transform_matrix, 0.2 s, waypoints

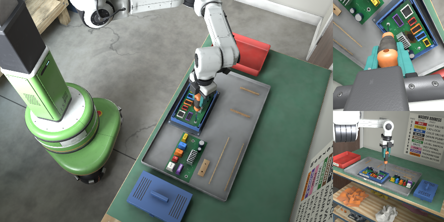R 735 -109 201, -1 -3 -100, -75 66 -1, 31. Base. Camera 770 -750 1187, -13 49 -86, 97 24 -1
matrix: -0.659 -0.752 -0.014 0.735 -0.752 0.659 -0.028 -0.109 0.030 -0.008 -1.000 0.201; gripper: 0.031
base: 0.000 0.000 0.000

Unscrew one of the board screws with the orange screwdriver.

matrix: -0.237 -0.971 -0.011 0.732 -0.971 0.237 -0.027 -0.108 0.029 0.004 -1.000 0.199; gripper: 0.000
